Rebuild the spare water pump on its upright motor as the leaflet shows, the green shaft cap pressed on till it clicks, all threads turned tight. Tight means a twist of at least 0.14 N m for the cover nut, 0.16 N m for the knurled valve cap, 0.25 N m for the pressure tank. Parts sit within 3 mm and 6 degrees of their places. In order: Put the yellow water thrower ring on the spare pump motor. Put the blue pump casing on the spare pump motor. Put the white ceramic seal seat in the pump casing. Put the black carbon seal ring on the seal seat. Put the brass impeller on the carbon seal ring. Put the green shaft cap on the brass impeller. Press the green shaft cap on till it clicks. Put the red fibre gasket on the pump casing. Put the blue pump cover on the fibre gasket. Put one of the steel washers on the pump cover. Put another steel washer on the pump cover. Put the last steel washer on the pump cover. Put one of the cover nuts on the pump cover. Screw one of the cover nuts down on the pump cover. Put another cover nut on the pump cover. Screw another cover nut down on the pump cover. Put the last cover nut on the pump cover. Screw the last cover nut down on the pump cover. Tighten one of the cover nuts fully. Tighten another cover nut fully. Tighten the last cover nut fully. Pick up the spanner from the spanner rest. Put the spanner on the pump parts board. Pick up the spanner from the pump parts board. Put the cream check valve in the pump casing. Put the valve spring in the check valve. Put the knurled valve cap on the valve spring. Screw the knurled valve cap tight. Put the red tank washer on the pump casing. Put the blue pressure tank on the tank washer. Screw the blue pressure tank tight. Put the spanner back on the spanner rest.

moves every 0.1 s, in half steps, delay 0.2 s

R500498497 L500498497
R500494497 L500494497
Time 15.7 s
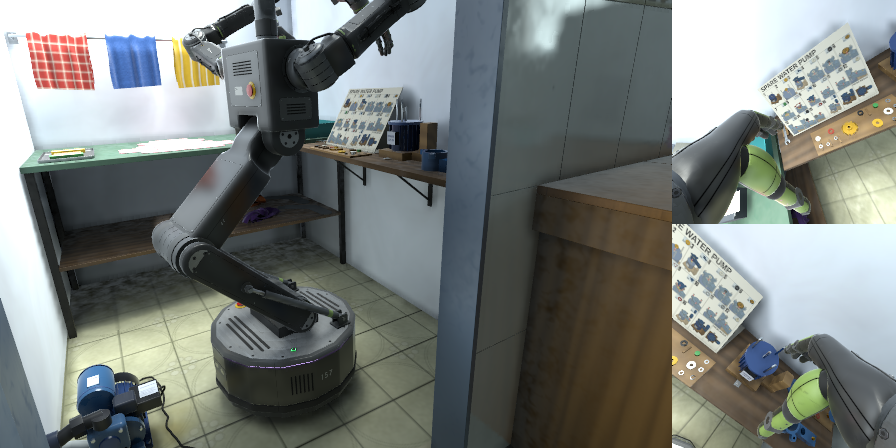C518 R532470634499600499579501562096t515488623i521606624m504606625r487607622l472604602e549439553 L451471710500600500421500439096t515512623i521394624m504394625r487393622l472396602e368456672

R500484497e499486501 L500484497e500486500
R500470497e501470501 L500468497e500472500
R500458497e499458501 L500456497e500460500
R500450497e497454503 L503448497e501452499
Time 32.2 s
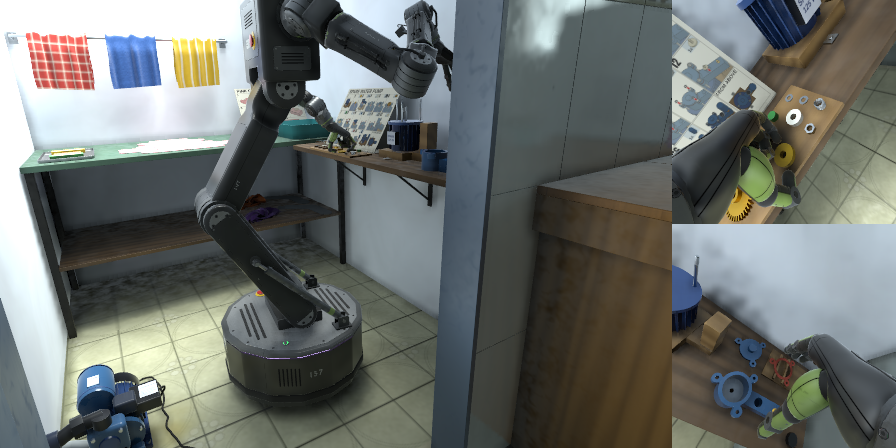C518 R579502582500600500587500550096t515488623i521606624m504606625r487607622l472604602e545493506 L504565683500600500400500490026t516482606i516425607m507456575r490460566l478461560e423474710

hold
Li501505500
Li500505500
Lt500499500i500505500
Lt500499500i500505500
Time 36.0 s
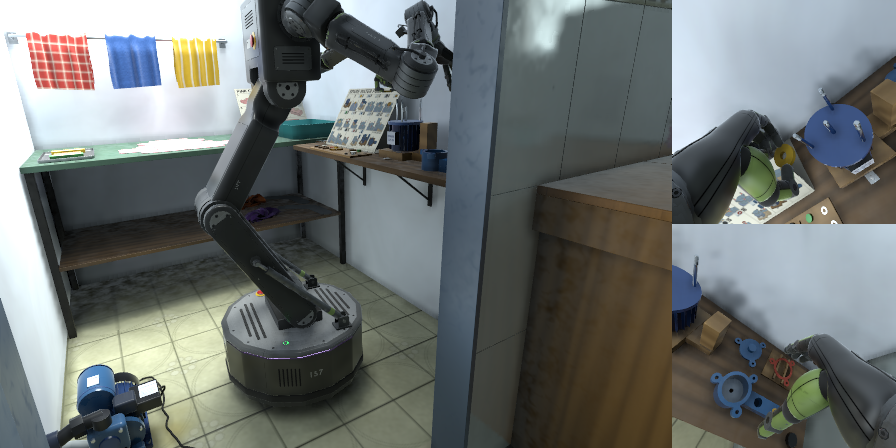C518 R579502582500600500587500550096t515488623i521606624m504606625r487607622l472604602e545493506 L554503663500600500411500454015t517475607i517433608m507456569r490459562l479460556e480477701

L545532473501496499500
L525538486
L507536496
L499522501
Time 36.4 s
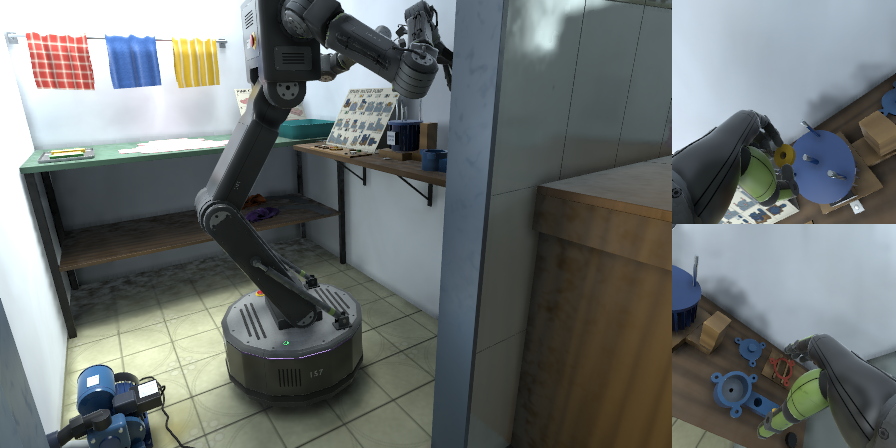C518 R579502582500600500587500550096t515488623i521606624m504606625r487607622l472604602e545493506 L566508655499600500414499450015t517475607i517433608m507456569r490459562l479460556e490480693

hold
hold
L497498500
hold
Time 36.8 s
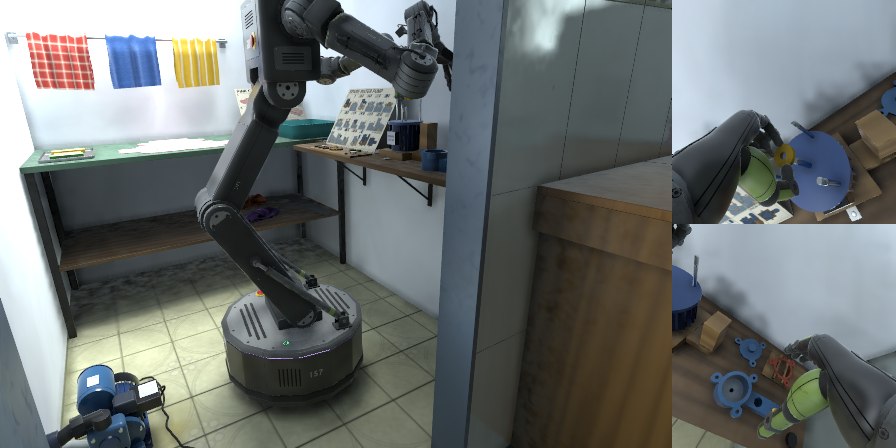C518 R579502582500600500587500550096t515488623i521606624m504606625r487607622l472604602e545493506 L567513655500600500414500450015t517474607i517433608m507456569r490459562l479460556e489482693

hold
L496498501
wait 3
L496508498
L495518497
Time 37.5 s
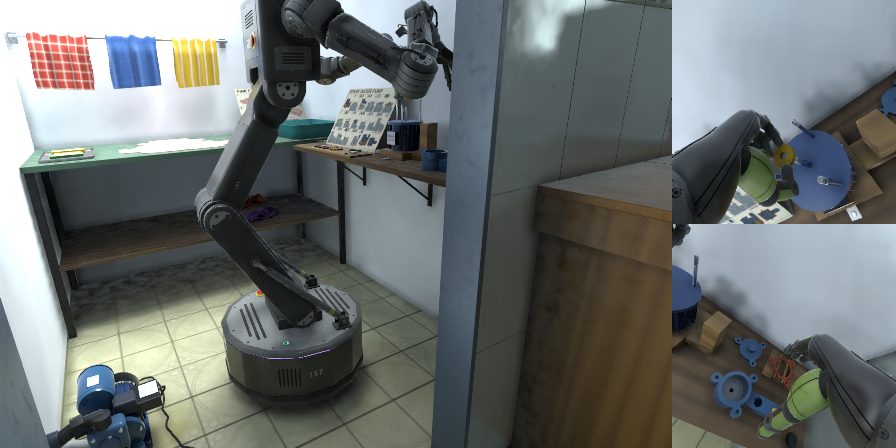C518 R579502582500600500587500550096t515488623i521606624m504606625r487607622l472604602e545493506 L567513655500600500414500450014t517474607i517433608m507456569r490459562l479460556e489482693

L495522497
L497518500
L499510501
hold
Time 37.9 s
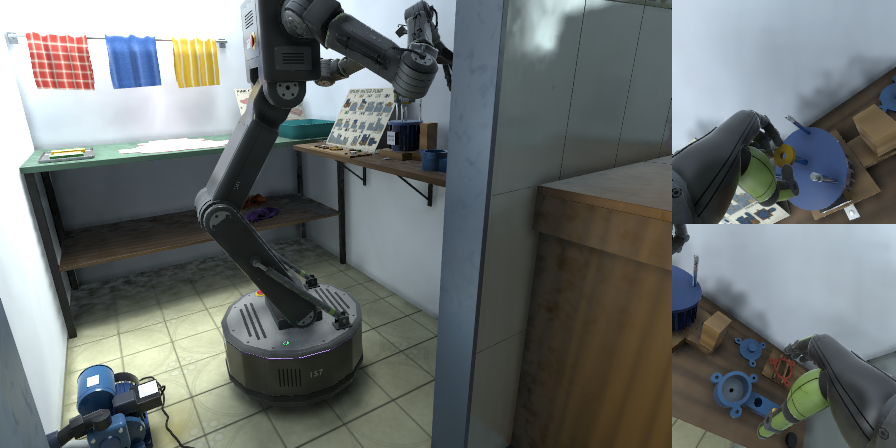C518 R579502582500600500587500550096t515488623i521606624m504606625r487607622l472604602e545493506 L566517655500600500413500450014t517474607i517433608m507456569r490459562l479460556e488484692

hold
L497498500
L497500500
L497504500
L500508500
L500512500
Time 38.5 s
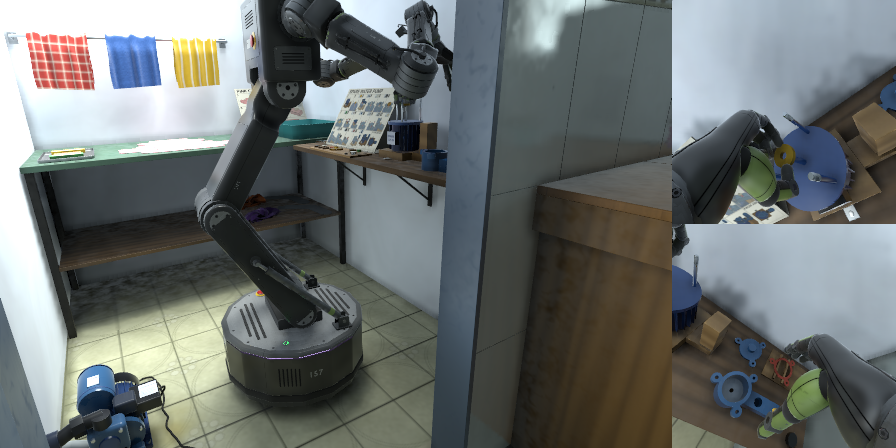C518 R579502582500600500587500550096t515488623i521606624m504606625r487607622l472604602e545493506 L566518655500600500413500450014t517474607i517433608m507456569r490459562l479460556e487485692

L497518500e497502500
L497524500
L497526500
L497528500
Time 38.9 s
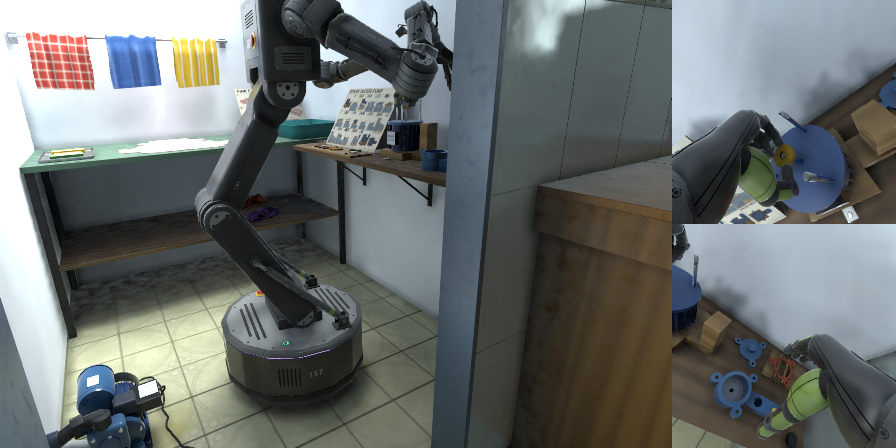C518 R579502582500600500587500550096t515488623i521606624m504606625r487607622l472604602e545492506 L566521655500600500414500450014t517474607i517433608m507456569r490459562l479460556e487486692

L499528499
L497528500
L499526499
L499516499
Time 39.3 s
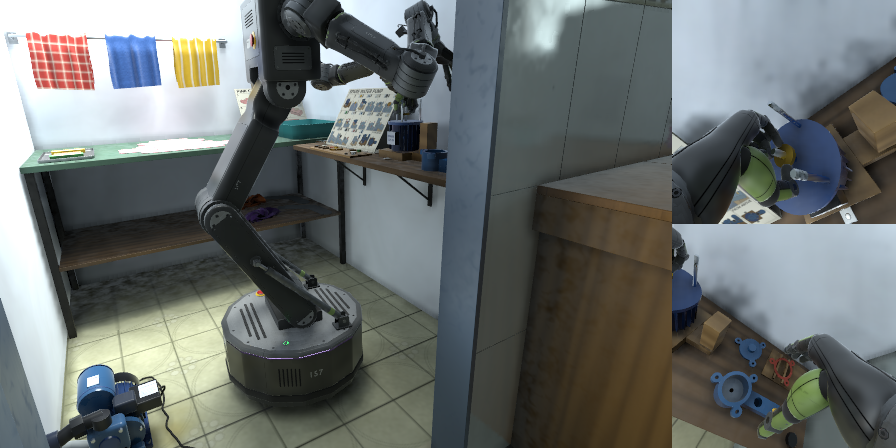C518 R579502582500600500587500550096t515488623i521606624m504606625r487607622l472604602e545493506 L566528655500600500414500450014t517474607i517433608m507456569r490459562l479460556e485489692

hold
hold
Lt500500499i500503499r500500499
Lt500500499i500501500
Lt500501500i500499500r500500501
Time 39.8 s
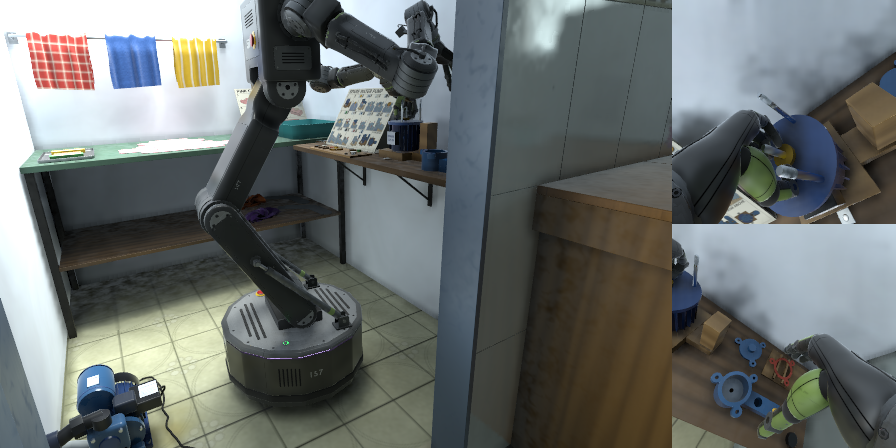C518 R579502582500600500587500550096t515488623i521606624m504606625r487607622l472604602e545493506 L566531655500600500414500450015t517474607i517433608m507456569r490459562l479460556e485490691

Lt500503500i500497500r500500501
Lt499506502i499495500
Lt499506500i499493499m500500502r500500502l500500502
Lt499503500i499495500m500501504
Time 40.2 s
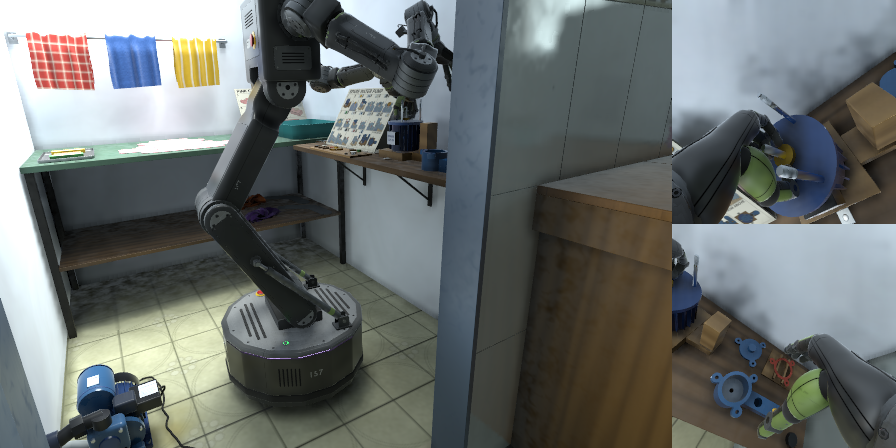C518 R579502582500600500587500550096t515488623i521606624m504606625r487607622l472604602e545493506 L566531655500600500413500450018t517477606i517431608m507456569r490459562l479460556e485489691

Lt500500499i500498500m500501505
L499496499m500500504r500500502l500500502
L499478499m500499504
L499458499m499499504
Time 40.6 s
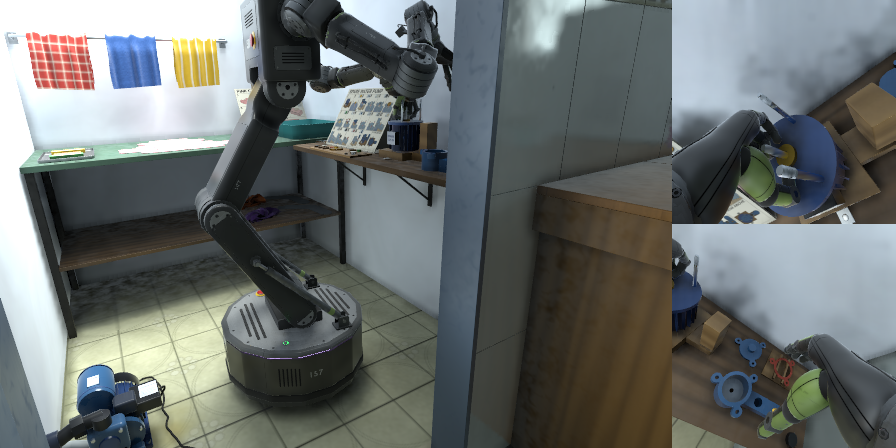C518 R579502582500600500587500550096t515488623i521606624m504606625r487607622l472604602e545493506 L566531655500600500413500450024t516481607i516426608m506457573r490459564l478460558e485489691

L500442500r500500501l500501501
L499438501500498500500e517470507
L497434500m500500499
L497436500m501500498
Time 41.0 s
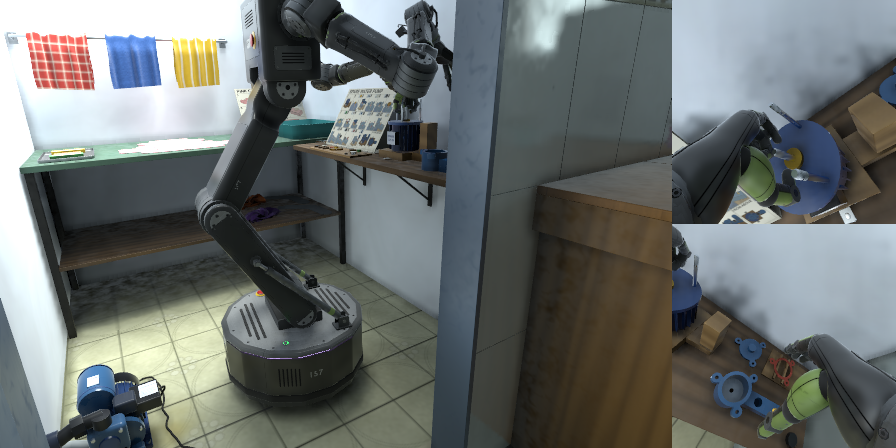C518 R579502582500600500587500550096t515488623i521606624m504606625r487607622l472604602e545493506 L566522654500600500414500450024t516480606i517426608m506456577r490459566l478461559e487485692

L497434500m501500497
L497436500
L499442501m500500499
L499454499
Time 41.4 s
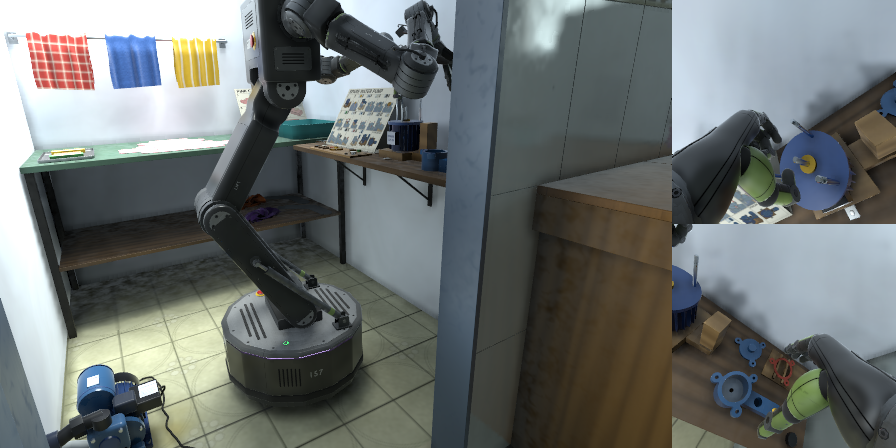C518 R579502582500600500587500550096t515488623i521606624m504606625r487607622l472604602e545493506 L566508654500600500414500449024t516480606i517426608m506456575r490459566l478461560e490479693

L499474499
hold
hold
hold
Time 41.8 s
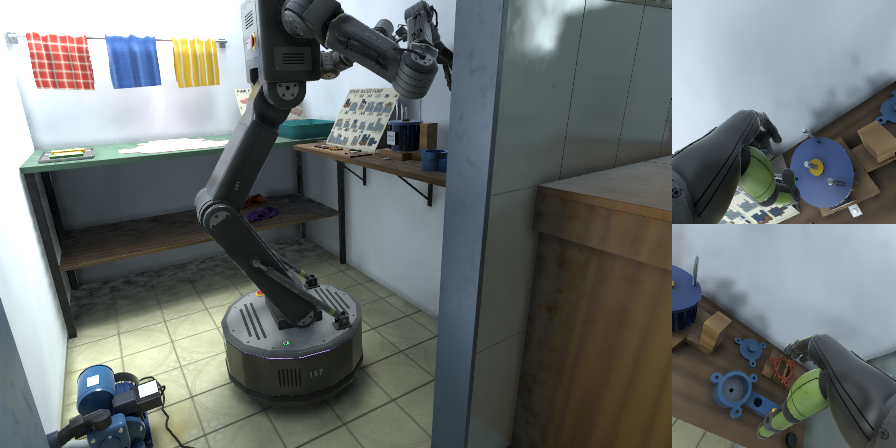C518 R579502582500600500587500550096t515488623i521606624m504606625r487607622l472604602e545493506 L566501654500600500414500449024t516480606i517426608m506456574r490459566l478461560e492477693

Lt500500501i499499502
Lt501505508i498493510
Lt501515516i498481516
Lt499526516i499475514
Lt499526508i501480506
hold
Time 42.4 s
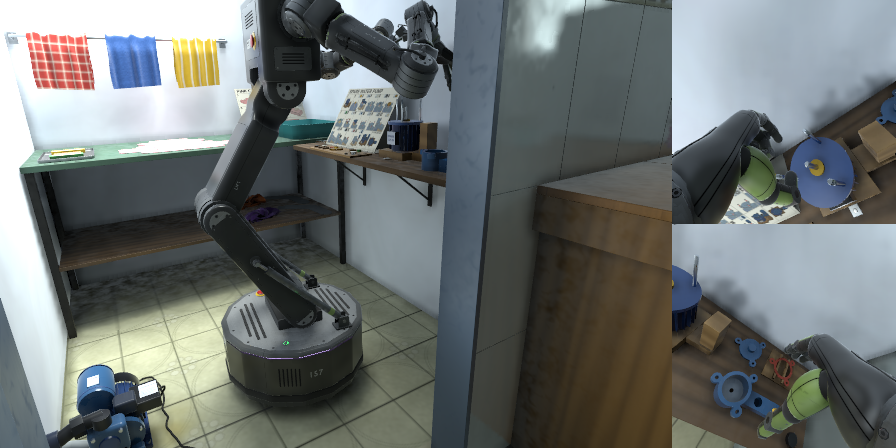C518 R579502582500600500587500550096t515488623i521606624m504606625r487607622l472604602e545493506 L566501654500600500414500449040t517489619i514412622m506456574r490459566l478461560e492477693

Lt499508499i501496499
Li500495498
hold
Rt500502501i500498501m500498500r500498500l500498501 L496496501t500496501i500502501
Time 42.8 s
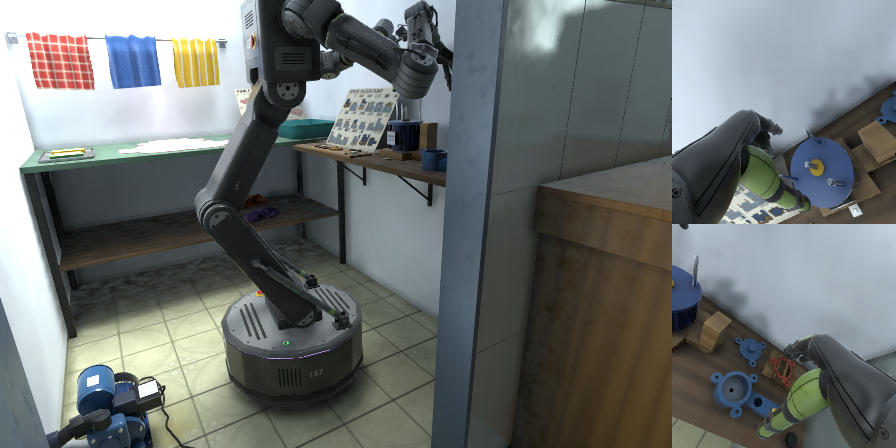C518 R579502582500600500587500550096t515488623i521606624m504606625r487607622l472604602e545493506 L566501654500600500414500449069t515511623i515398625m506456574r490459566l478461560e492477693

R500512497t500512501i500488501m500488500r500488500l500491505 L484492509500504500500t500483502i500512501
R505534493t500511501m500488500 L465486518500508500500i500511500
R509554489t500513500i500488500m500488500r500488500 L440486532500514500500t500487500i500510499
R511564488t500511500i500489500m500488500r500488500l501489503 L417490545500522500500t500490499i500509499e412492560
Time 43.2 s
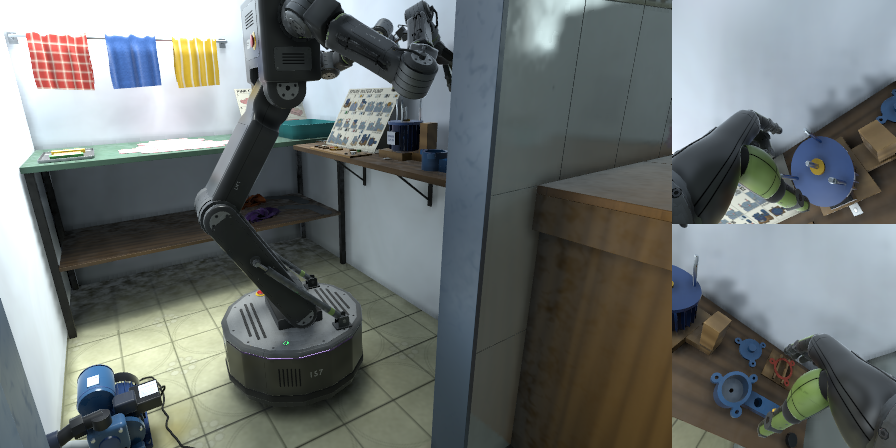C518 R580504581500600500587500550089t515495624i521598626m504600625r488600622l472600605e543494504 L564500656500600500413500451057t515503625i515406626m506456574r490459566l478461560e489476695

R513568488500500500500t500502500i500499500m500499500r500493500l501494502 L403514557500528500500t500489500i500512500e379494568
R513570488t500511500i500494500m500496500r500493500l500493501 L399548561499532501500t500487500i500513500
R513570488t500505500m500495500l499499499 L400574560499534501500t500488500i500512500
R512568487t500512500i500494500m500495500l499500499 L402584555499534501500i500505500
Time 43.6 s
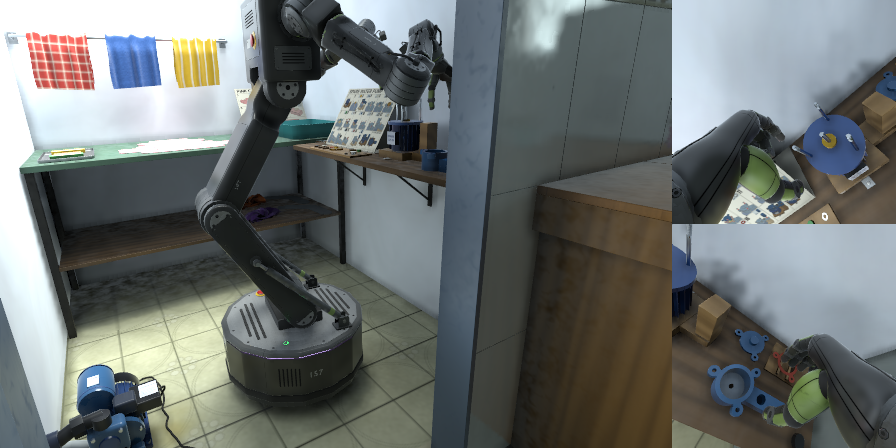C518 R583518579500600500587500550070t515505624i521589626m504590625r488587622l473586610e537498499 L547502666500600501406500466035t515488624i515419625m506456574r490459566l478461560e464476708

R514570485t499500500i500499500m500499500l499503499 L409594539500536500500t500499500i500504500
R514570485t500499500i500499500m500498500 L418606520500538500500t500499500
R512562487t500496500l499503498 L431610500500538500500t500498499i500505499l501500500
R510548491m500498500l499503498 L442610490499536499500t500499500i500501500
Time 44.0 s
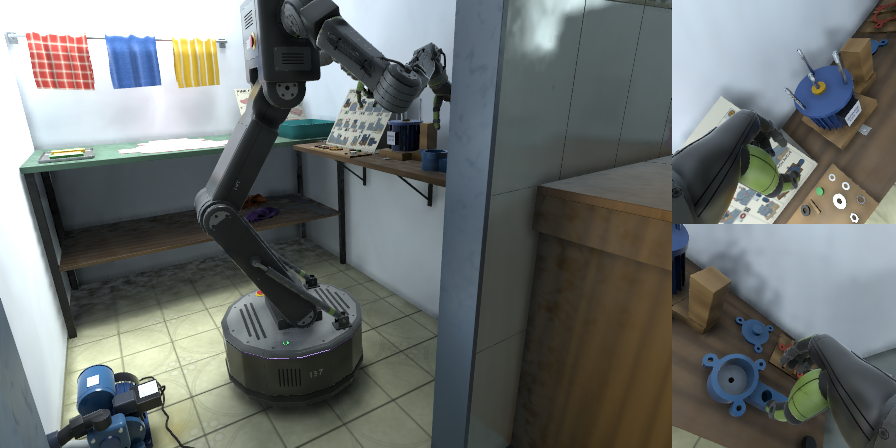C518 R586534576500600500587501550057t515513624i521584626m504586625r488584622l473583611e532502496 L527521676500600501400500492023t515480624i515427625m506456574r490459566l478461560e434471713

R507528493t500499500l499503498 L460598488499528499500t500494499i500505499
R502512496l499504498 L474584491500516500500t500501501i500499501
Rl499504498 L488566495500508500500t500495499i500505499
Rl499504498 L495552497t500502501i500498501
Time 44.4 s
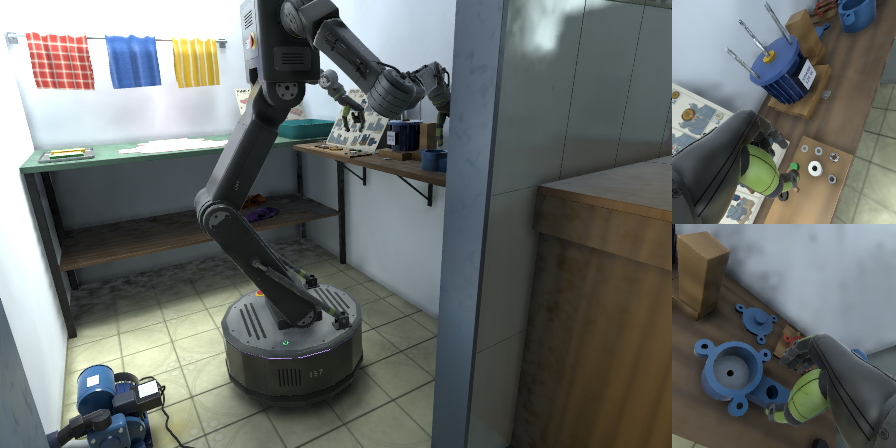C518 R588543574500600500587500550058t515510624i521583625m504584625r488584622l473582611e530504496 L516543674500600500401500515018t515476624i515431625m506456574r490459566l479461560e427473712

Rl499503498 L497532497t500501500
Rl499503498
Rl499503498
Rl499504498
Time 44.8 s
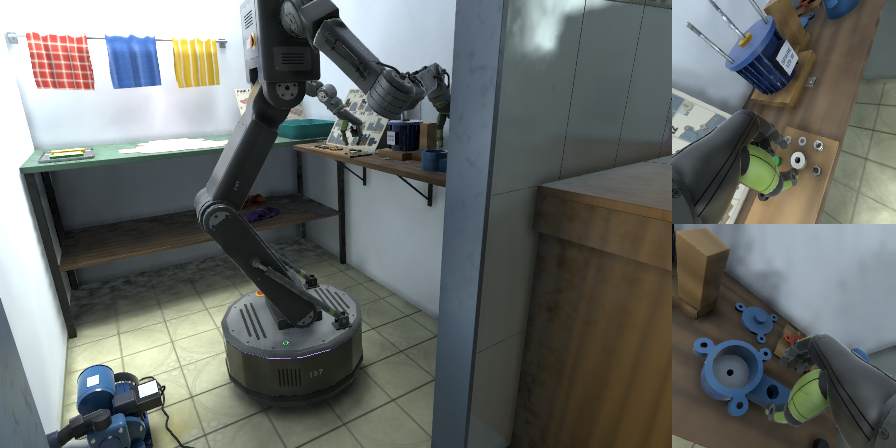C518 R588543574500600500587500550058t515510624i521583625m504584625r488584622l473582611e530504496 L515553674500600500402500517019t515477624i516430626m506456574r490459566l479461560e428476711

Rl499504498
Rl499504498 L500498500
R500502500
R500520500
R499538499
R496544498l499503498
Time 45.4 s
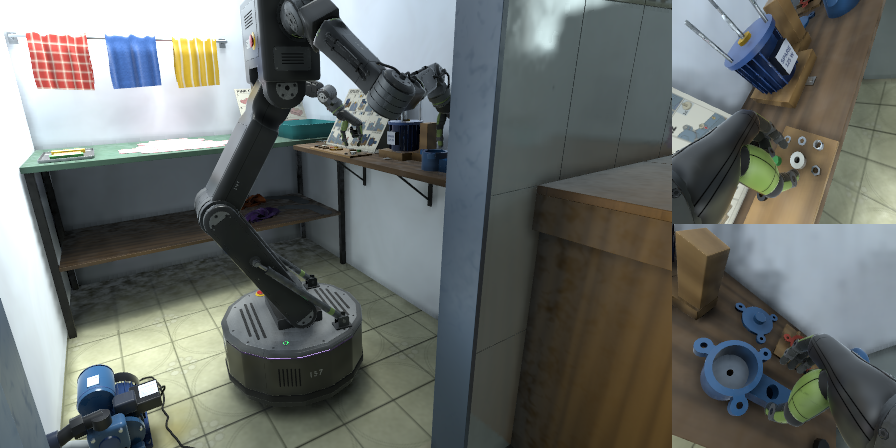C518 R588544574500600500587500550058t515510624i521583625m504584625r488584622l473583611e529504496 L515553674500600500401500517020t515478624i516429626m506456574r490459566l479461560e428476711

R499544499l499503498
R500544500l499503498
R499542499l499504498
R499534499l499504498
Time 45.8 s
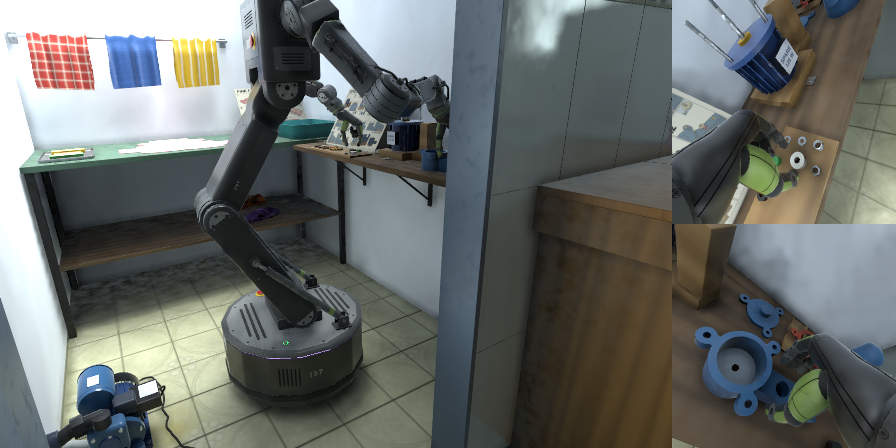C518 R588553574500600500587500550058t515510624i521583625m504584625r488584622l473582611e527507497 L515553674500600500401500517020t515478624i516429626m506456574r490459566l479461560e428476711

R499522499l499504498
hold
hold
Rt500502500i500498500m500497500r500498500l499506498
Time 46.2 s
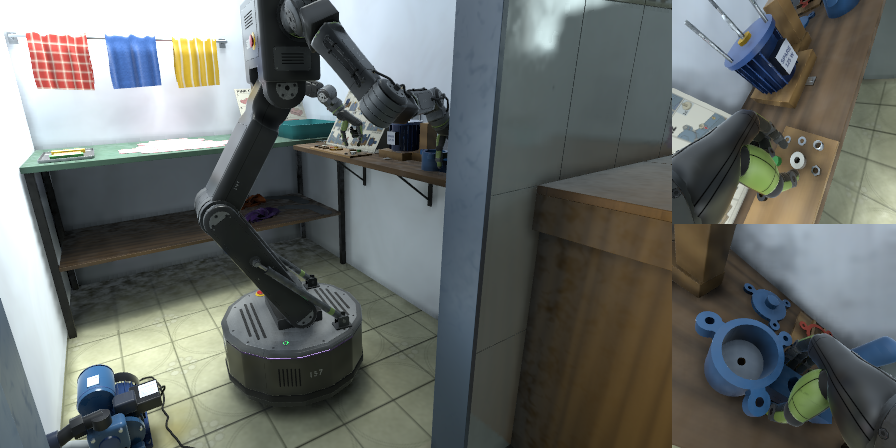C518 R588560574500600500587500550058t515510624i521583625m504584625r488584622l473583611e526509498 L515553674500600500401500517020t515478624i516429626m506456574r490459566l479461560e428476711

Rt500505500i500495500m500495500r500495500l499503498
Rm500495500l499503498
Rt500505500i500495500m500495500r500495500l499502498
Rt500504500i500495500m500495500r500495500
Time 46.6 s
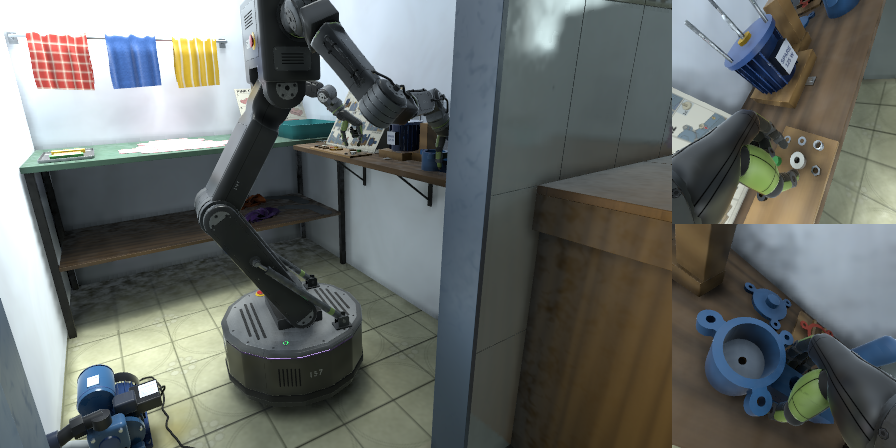C518 R588560574500600500587500550051t515514624i521579625m504579625r488580622l473583611e525509498 L515553674500600500401500517020t515478624i516429626m506456574r490459566l479461560e428476711

Rt500504500i500495500m500495500r500495500
Rt500504500i500495500m500495500r500495500l500497499
Rt500504500i500495500m500495500r500495500l500494500
Rt500504500i500494500m500499500r500495500l500494500
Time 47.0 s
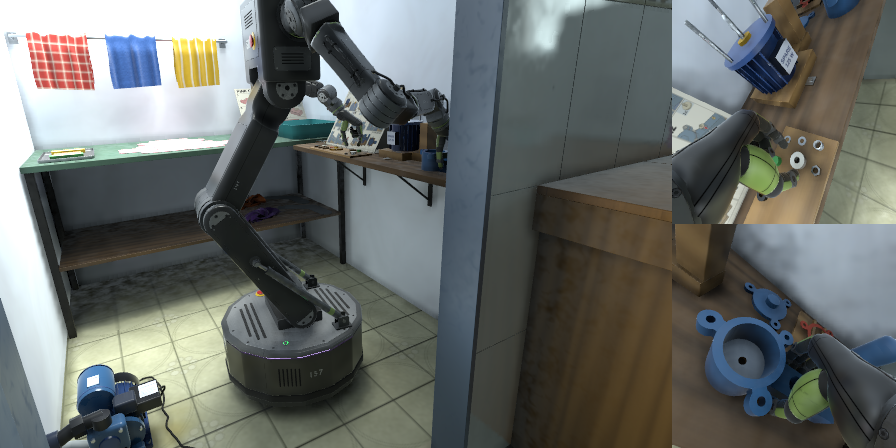C518 R588560574500600500587500550040t515518625i521574626m504574626r488575622l472584609e526509498 L515553674500600500401500517020t515478624i516429626m506456574r490459566l479461560e428476711

Rt500504500i500500499r500495500l500494500
Rt500509498i500495499m500497499r500498499l500489500
Rt502522494i500488497m500492498r500496499
Rt503534488i499481495m500489496r500494498
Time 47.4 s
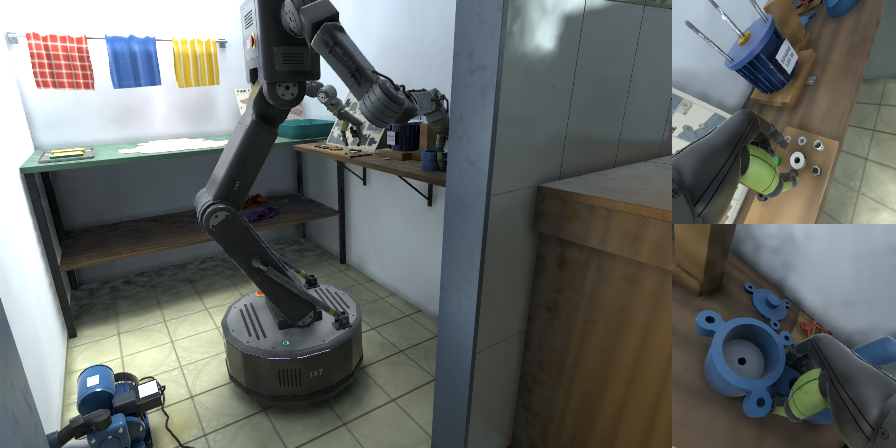C518 R588560574500600500587500550037t515520625i521572625m504573626r488572622l472575609e526509498 L515553674500600500401500517020t515478624i516429626m506456574r490459566l479461560e428476711

Rt503534488r500495499l501498500
Rt503535488i499480495m500489497l501498500
Rr501495499
Rt503534488
Ri500480494
hold
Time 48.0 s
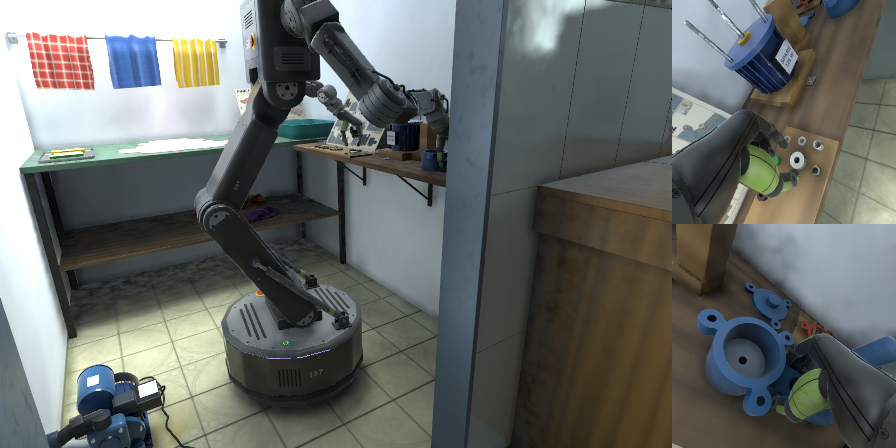C518 R588560574500600500586500550034t515522624i521571625m504571625r488571622l472571609e526509498 L515553674500600500401500517020t515478624i516429626m506456574r490459566l479461560e428476711

R499496499
R499488499
R499474499
R500454500501500499500
R501436501
R501418501
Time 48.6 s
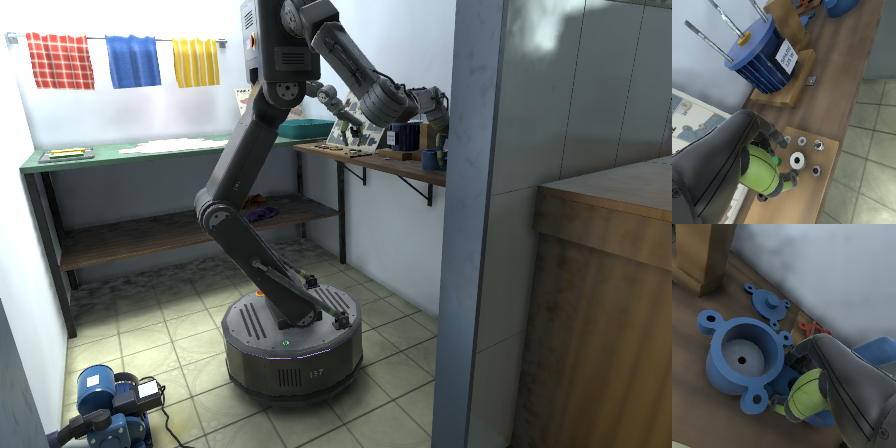C518 R588556574500600500586500550034t516522624i521571626m504570625r488570621l473570609e526508497 L516553674500600500401500517020t515478624i516429626m506456574r490459566l479461560e428476711

R503404503e529470496
R504396504e535466501
R505392506t501535487l499499500e538468506 L499498499
R507390507e539468513
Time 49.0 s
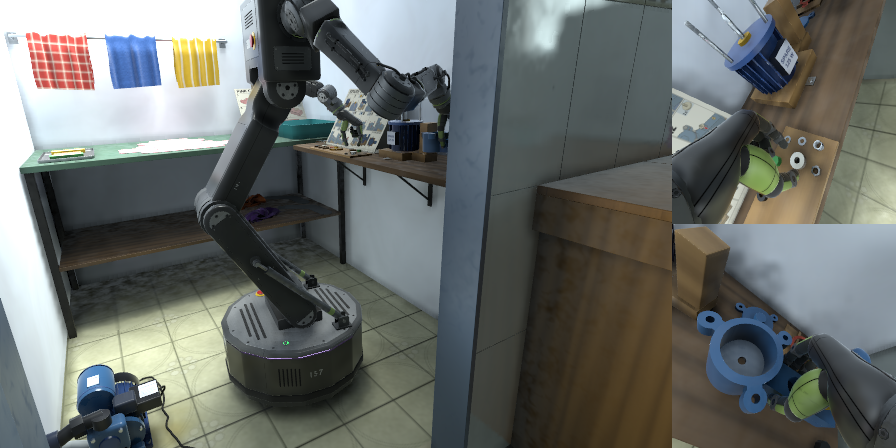C518 R588538575500600500587500550034t517522624i521571626m504570625r488570621l473570609e531502496 L515553674500600500401500517020t515478624i516429626m506456574r490459566l479461560e428476711

R505388512
R506392522
R508398539
R510408556t500535487l500498500
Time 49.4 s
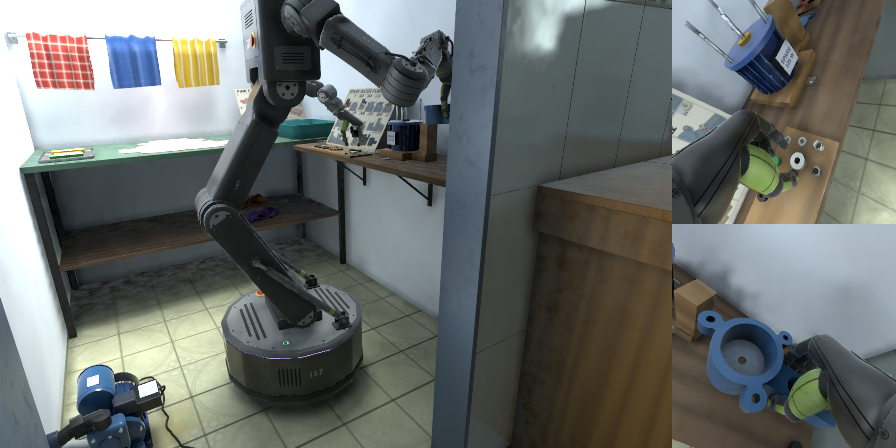C518 R590516578500600500587500550034t516522624i521571626m504570625r488570621l472570609e540496501 L516553674500600500401500517020t515478624i516429626m506456574r490459566l479461560e428476711

R508418568
R501432577
R491448580500500500500
R479470581
